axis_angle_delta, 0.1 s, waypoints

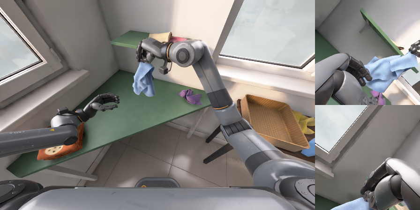R 581 74 1163, 40 50 -76, 48 60 65, 0, tips 14 46 120, 24 51 123, 6 56 125, -13 49 121. L 468 209 1007, 11 -99 -9, -99 -11 1, 35, tips 17 -21 123, 26 -72 125, 6 -72 125, -15 -72 121. Base. Head 0 50. Camera 127 1 1397, 64 0 -77, 0 -100 0

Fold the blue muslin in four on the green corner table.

right position: -0.2 0.9 0.9; rotation: 0.61 -0.61 -0.51 0.2; thumb: 0.5 1.6 -0.8; index: -0.1 -1.2 -0.6; middle: 0.0 -0.9 -0.4; ring: 0.0 0.0 0.0
left position: 0.0 -0.1 0.0; thumb: 0.0 0.0 0.0; index: 0.0 -0.1 0.0; middle: 0.0 0.0 0.0; ring: 0.0 0.0 0.0
base: 0.0 0.0 0.0
head: 0.3 -0.1
